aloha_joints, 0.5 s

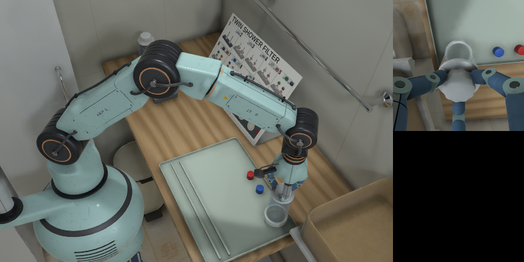R joints 120 45 74 7 65 -93, -310 -534 1020, 0 0 -100, 87 -50 0, 36, tips 0 -25 146, 22 13 146, -23 14 146. Torso joints 278. Base. Camera -811 -107 1950, 63 -22 -75, -32 -95 1
[2.086, 0.780, 1.287, 0.130, 1.139, -1.622, 0.25, 0.000, -0.025, 0.146, 0.022, 0.013, 0.146, -0.023, 0.014, 0.146, 0.278, 0.000, 0.000, 0.000]

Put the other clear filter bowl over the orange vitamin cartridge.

[1.964, 0.557, 1.525, 0.138, 1.114, -1.735, 0.14, 0.000, -0.010, 0.140, 0.004, 0.003, 0.137, -0.004, 0.002, 0.137, 0.278, 0.000, 0.000, 0.000]
